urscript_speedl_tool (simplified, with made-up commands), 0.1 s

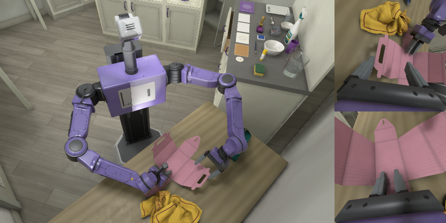R 28 1076 410, 47 70 53, 75 0 -66, 24. L 209 982 385, -59 77 -25, -71 -34 62, 85. Base. Camera 1916, 2 80 60, 100 -3 0

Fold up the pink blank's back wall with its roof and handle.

right: speedl(in_tool([0.000, 0.000, 0.000, 0.00, 0.00, 0.00]), a=5)
right: rq_move(190)
left: speedl(in_tool([-0.004, 0.165, -0.005, 0.00, 0.00, 0.00]), a=5)
left: rq_move(25)
set_base([0.000, 0.000, 0.00])
